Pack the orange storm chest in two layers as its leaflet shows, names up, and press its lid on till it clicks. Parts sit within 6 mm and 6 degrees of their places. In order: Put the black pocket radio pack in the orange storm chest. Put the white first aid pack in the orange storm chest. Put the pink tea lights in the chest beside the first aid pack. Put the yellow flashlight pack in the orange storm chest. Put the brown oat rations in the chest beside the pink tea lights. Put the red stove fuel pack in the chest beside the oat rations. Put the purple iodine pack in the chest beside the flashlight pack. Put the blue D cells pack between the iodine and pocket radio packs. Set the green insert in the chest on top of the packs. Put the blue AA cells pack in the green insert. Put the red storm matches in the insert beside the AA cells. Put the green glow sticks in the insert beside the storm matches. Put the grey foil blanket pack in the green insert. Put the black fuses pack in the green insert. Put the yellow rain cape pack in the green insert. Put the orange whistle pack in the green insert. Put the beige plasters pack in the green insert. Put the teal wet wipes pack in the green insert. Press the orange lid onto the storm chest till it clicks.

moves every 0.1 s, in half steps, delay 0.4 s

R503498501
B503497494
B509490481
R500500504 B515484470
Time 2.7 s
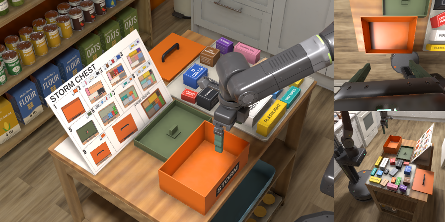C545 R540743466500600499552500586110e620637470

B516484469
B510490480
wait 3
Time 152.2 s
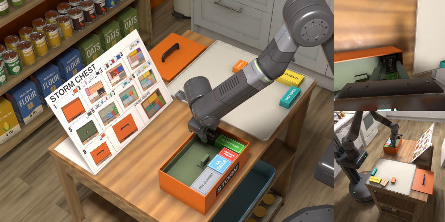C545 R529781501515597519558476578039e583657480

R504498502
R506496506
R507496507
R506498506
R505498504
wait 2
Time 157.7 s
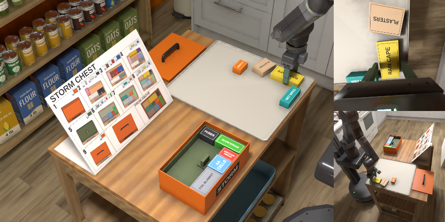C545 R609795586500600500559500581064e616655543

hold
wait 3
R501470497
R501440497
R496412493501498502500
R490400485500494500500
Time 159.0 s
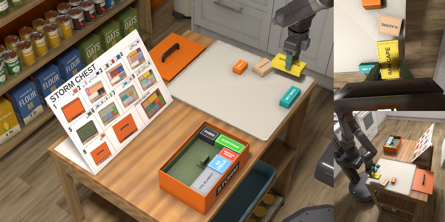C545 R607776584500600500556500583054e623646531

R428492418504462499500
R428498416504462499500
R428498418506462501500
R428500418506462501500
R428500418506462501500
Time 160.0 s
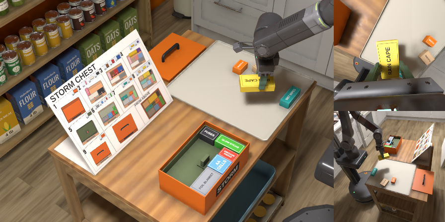C545 R571764544500599511495489599054e621637500

R427500417504462502500
R425500418505462504500
R425500418505462504500
R425500418503462505500
R425498418503462505500
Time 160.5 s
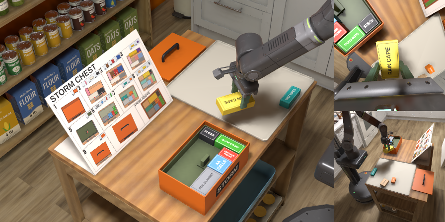C545 R552764522495599515462484591054e615639492

R426500419503464505500
R430502422503466505500
R447508439501472504500
R466512460499480503500
R483508482499490503500
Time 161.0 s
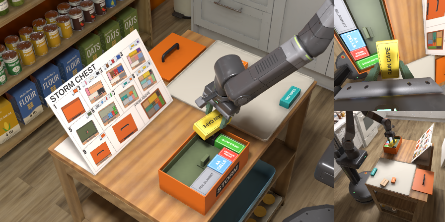C545 R532764500486598516433479571054e606642483

hold
hold
hold
hold
hold
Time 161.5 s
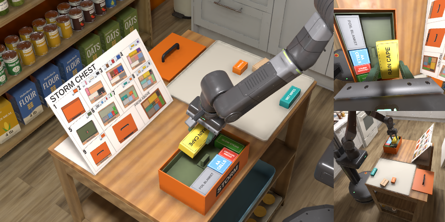C545 R521766488481597515422476558054e599646477

R504498502
R505498504
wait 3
R502520499
R501542497
R502550499
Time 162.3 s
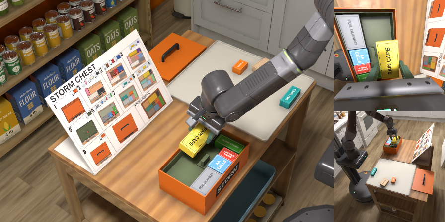C545 R521766488481597514422476558054e600646477

R503546501
R505536504
R505526504500500500510
R505514504500500500504
hold
hold
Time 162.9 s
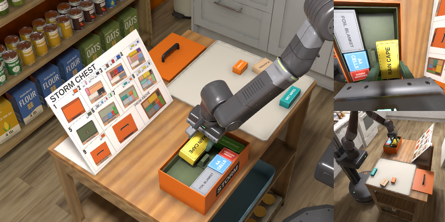C545 R521776488481597515422476558054e593650475

hold
hold
hold
hold
R503500501500500500492
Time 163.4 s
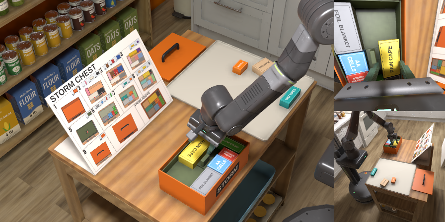C545 R522780488481597515422476558058e591651475

R501502502
hold
R498500504
R496498505
R496498505
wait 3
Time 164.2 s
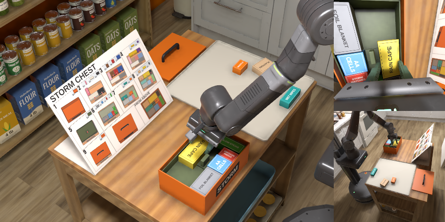C545 R521780489481597515422476558050e590652475

R503474501
R504450502500500500495
R508440509
R513450523
R524464554499500498500
R534478583497500495500
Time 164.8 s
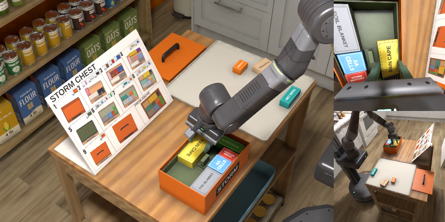C545 R520777489481597515422476558050e591651476

R540490598497500495500
R539498601497500495500
R539498601498500494500
R539498601498500494500
R541498600497500495500
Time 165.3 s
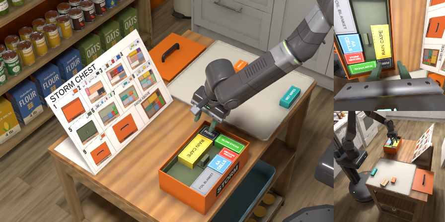C545 R526767502483598513422479558045e600645482

R541500600497500495500
R541498600497502495500
R538498600498502494500
R538498600498500494500
R540500598497500495500
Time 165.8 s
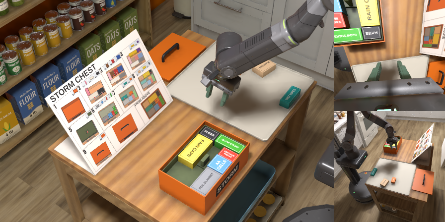C545 R536767529487599509420484559045e603644495

R541498600497500495500
R539498601498500494500
R538498600498500494500
R540500598497500495500
R540504598497502495500
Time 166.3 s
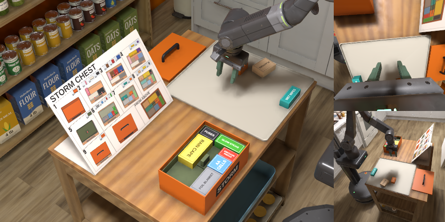C545 R546767556492599506420490559045e604645508

R539510597498500494500
R537522594498500494500
R535538587498500497500
R530560574498500497500
R523574555
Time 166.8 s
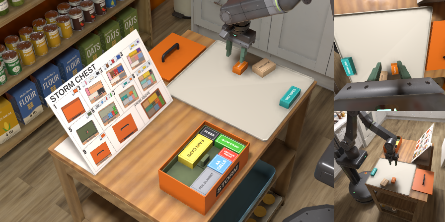C545 R556768583497600502420496560045e603650523

R511568531
R505550511
R502524499
hold
R501498497
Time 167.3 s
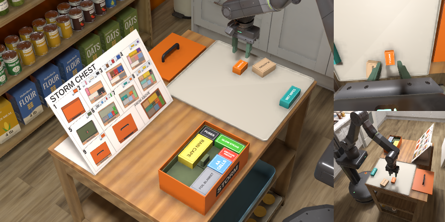C545 R564782603500600500420500559045e600662541

hold
hold
hold
R501498497
R499498496
hold
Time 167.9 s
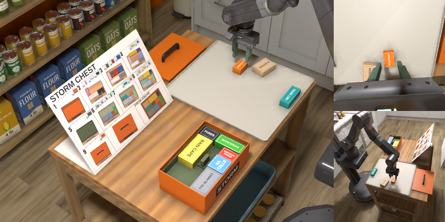C545 R564787604500600500420500559045e598665544

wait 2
R501518497
R501534497
R501538497499500498500
R500528500
R502516499
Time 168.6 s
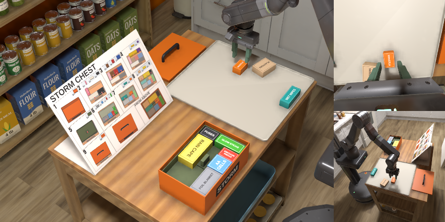C545 R564787603500600500420499559045e598665544

R502504499
hold
R501498497501500502484
hold
R502500499500500500500
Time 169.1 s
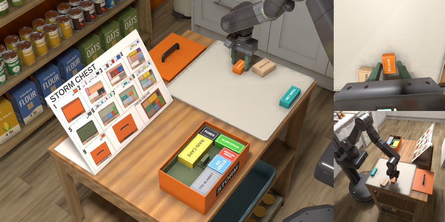C545 R564795603501600500420501559045e595670546

R500500500
hold
hold
hold
hold
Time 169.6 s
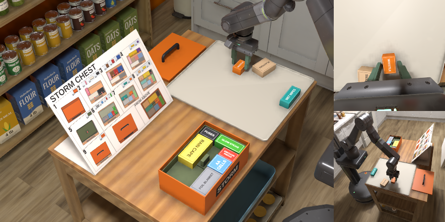C545 R564795603500600500420500559038e595670546

R501470497
R501440497
R500412490
R497402478
R489406455
R482422430
R476446410
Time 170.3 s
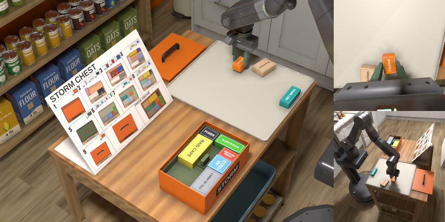C545 R564789603500600500420500559035e597667544

R473466400
R473484395
R473492393
R473498393
R473498393
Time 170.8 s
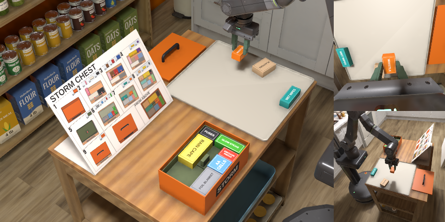C545 R560768589500600500420500559035e603653529

R472500391
R472500391
R473498393
R473498395
R472500394
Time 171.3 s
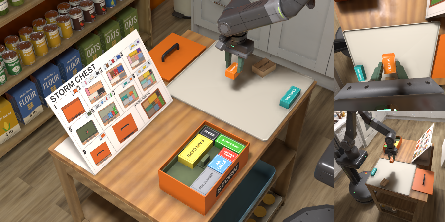C545 R552766561501600500420500559035e604647513

R472500394
R473498393
R473498393
R473498393
R474500394
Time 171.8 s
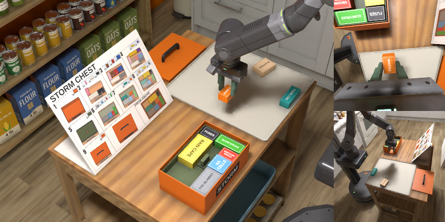C545 R544766533501600500420500560035e603644499

R473500395
R473502400
R481506421498500501500
R488510450
R495508479
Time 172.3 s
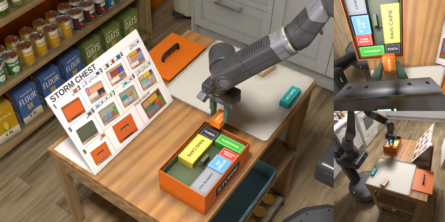C545 R537766504501600501420500560035e602644487

hold
R503498501
R503498501
hold
hold
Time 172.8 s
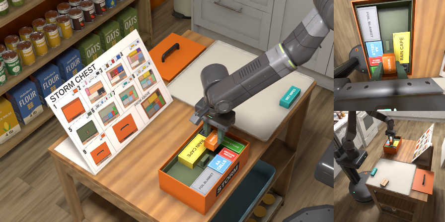C545 R532768486501600500420500559035e599646479

R504500502
R505500504
hold
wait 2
R503516501
R502534499
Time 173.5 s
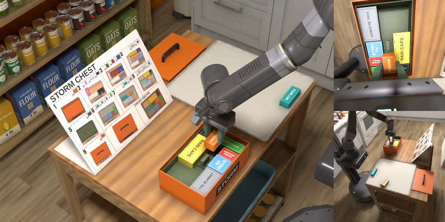C545 R532769486501600500420501559035e599646479

R502542499
R503538501
R503530501
R503524501501500502510
R503512501501500502504
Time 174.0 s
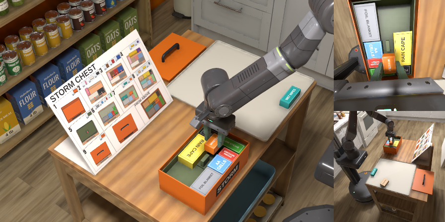C545 R532773486501600500420501560035e596647479

hold
hold
hold
hold
hold
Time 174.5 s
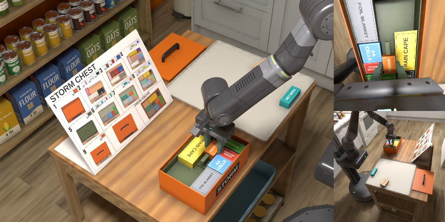C545 R532780486500600500420500560035e592650478

hold
R501474502500500500525
R503450505
R514442524
R525452548500502500500
R536468575500504500500
R544482591500506500500
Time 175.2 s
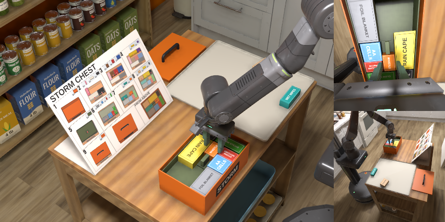C545 R532776486500600500420500560039e593650478

R547492598500506500500
R547498598502506499500
R547500598502506499500
R547498598500504500500
R550498599500504500500
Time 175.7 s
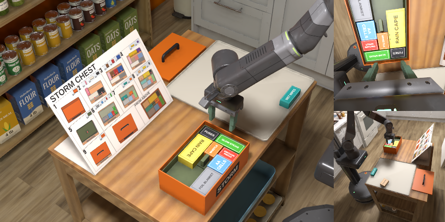C545 R540767503500600500422500562064e603643486

R550500599502506499500
R547500598502506499500
R546498600502506499500
R546498600500506500500
R546498597500506500500
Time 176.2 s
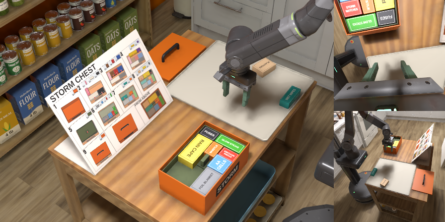C545 R552767530500600500425500566064e608642497

R549500597502506499500
R547500598
R546498597502504499500
R546498597503506501500
R546504597503506501500
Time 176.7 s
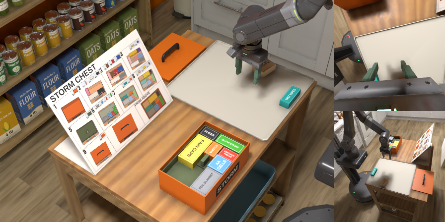C545 R565767556500600499428501570064e611642509

R548510596500506500500
R545524592500506500500
R542538587502506499500
R534560571
R526574553502502499500
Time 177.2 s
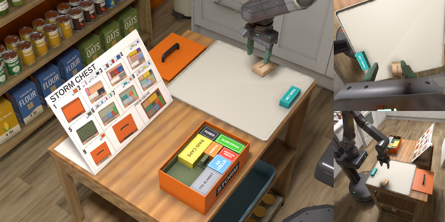C545 R577768582500600500432500573064e613646523

R516568530
R508550512
R503526501
hold
hold
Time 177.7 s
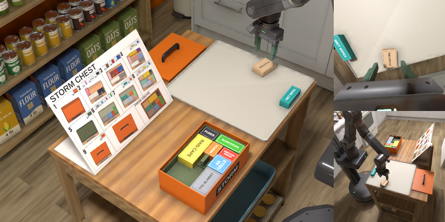C545 R586782602501600499434501575064e610656541

hold
hold
hold
R498498494
hold
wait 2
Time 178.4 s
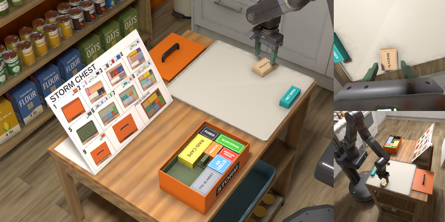C545 R586788603501600500434500576064e608660545

R502516499
R504532499501502502500
R503538501
R502530499
R501516497500500500500
hold
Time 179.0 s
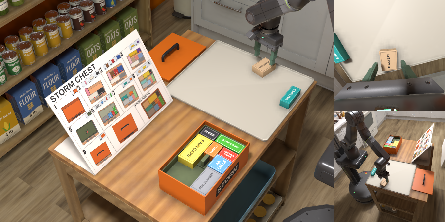C545 R586789602501600500434500576064e608660545

hold
R499498498500500500484
hold
hold
hold
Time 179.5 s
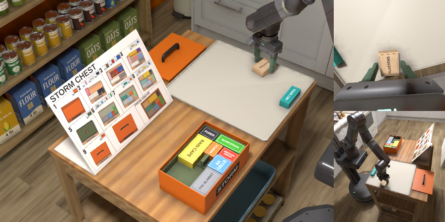C545 R587795602500600500435500576064e606663548

hold
hold
hold
hold
R502472499
R501440497
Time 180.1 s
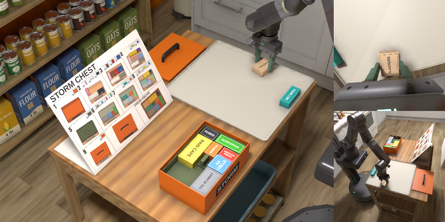C545 R586795602500600500435500576054e606664548

R499410491
R492398481
R479402461501498502500
R467416440502496503500
R456440421502496503500
R448462409502496503500
R443482405504496502500
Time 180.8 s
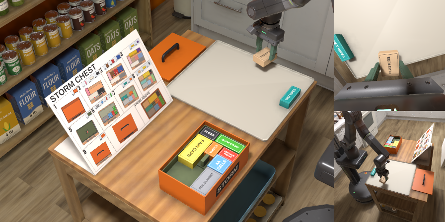C545 R586779601500600500435500576054e611655540

R444492403504496502500
R444496403502494503500
R444498403502494506500
R444500403502496506500
R446498402503496505500
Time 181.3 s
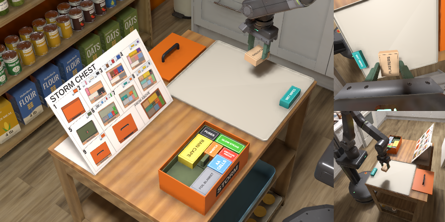C545 R574765581498600503433496574054e614645521

R446498402503496505500
R444498403502494503500
R444500403502494503500
R445500404503496505500
R445498404502496506500
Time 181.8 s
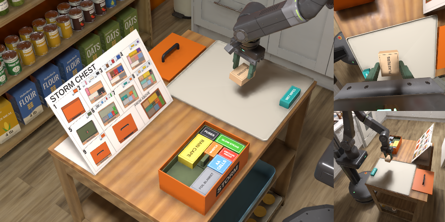C545 R558764555494600507430491571054e612642507

R444498403501494504500
R444498403502494503500
R444500403503496505500
R445500404502496506500
R445498404501494504500
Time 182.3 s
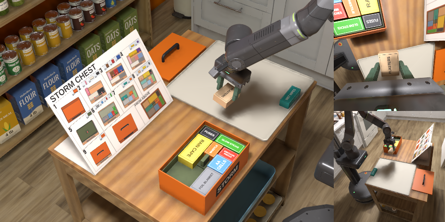C545 R543764529491599510427487567054e608641495

R445498404502494503500
R445498404503496505500
R445498404502496506500
R445498404501496504500
R443500405501494504500
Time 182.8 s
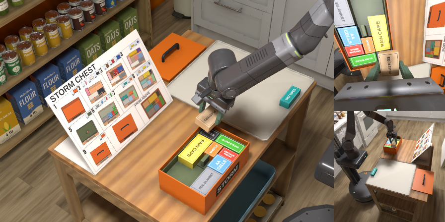C545 R528764503487598512424482563054e602644484

R447500410503494505500
R460506430
R476510454499498503500
R490508478
hold
